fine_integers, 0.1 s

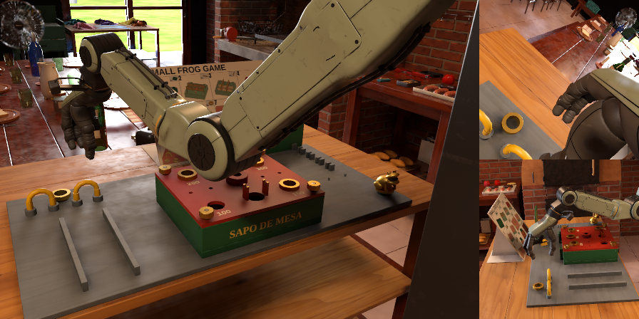R 701 387 146, -1 0 -100, 92 40 -1, 59, tips 19 17 148, 31 95 150, 8 95 150, -13 49 80. Base. Camera -288 308 522, 88 -27 -39, -28 -96 3
70093,38681,14627,-17224,-26226,104,5861,1948,1707,14835,3051,9496,15006,797,9462,14981,-1323,4853,7995,0,0,0

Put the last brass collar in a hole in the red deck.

70823,43179,13535,-17238,-26257,-40,5840,1936,1770,14897,3049,9514,15008,783,9442,14987,-1321,4853,8006,-2,0,2
